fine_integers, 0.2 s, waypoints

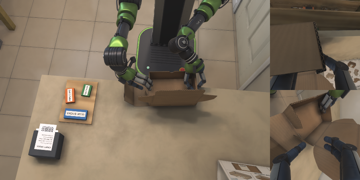R 619 -134 126, 20 74 -64, 17 62 77, 47, tips 0 -33 146, 12 32 146, -12 32 147. L 567 105 38, 62 15 -77, -2 98 18, 4, tips 0 13 144, 12 -10 146, -12 -6 143. Base. Camera 1063 -115 1193, -37 -5 -93, -10 99 -2
61925,-13355,12608,3633,27256,12708,4749,0,-3281,14553,1152,3199,14649,-1151,3158,14682,56709,10461,3804,558,24653,2264,394,0,1283,14419,1152,-1045,14599,-1152,-598,14319,0,0,0

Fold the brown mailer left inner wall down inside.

63150,-13047,11430,2944,27529,12842,4755,0,-3327,14577,1152,3172,14717,-1151,3221,14671,56629,10493,3546,607,24708,2262,0,0,-616,13469,1152,449,13907,-1152,890,13548,2,1,2
